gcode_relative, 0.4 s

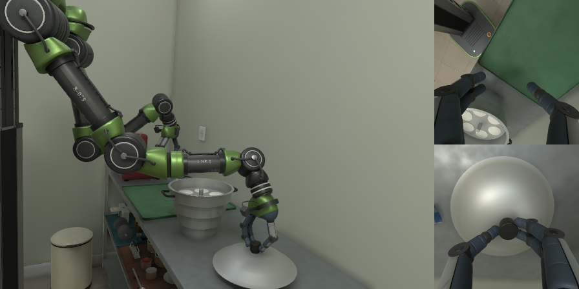R 667 -319 85, -4 7 -100, -48 87 8, 23, tips 0 -20 145, 12 21 146, -12 21 146. L 461 210 234, -7 -6 -100, 73 68 -9, 69, tips 0 44 146, 12 -43 147, -12 -43 146. Base. Camera 318 -1033 464, 28 95 -13, 96 -27 7

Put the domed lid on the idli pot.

T1 G91 G1 X0.1 Y0.2 Z85.2 A0.4 B0.0 C3.0 S8.3
T2 G91 G1 X0.0 Y0.0 Z0.0 A0.0 B0.0 C0.0 S70.2
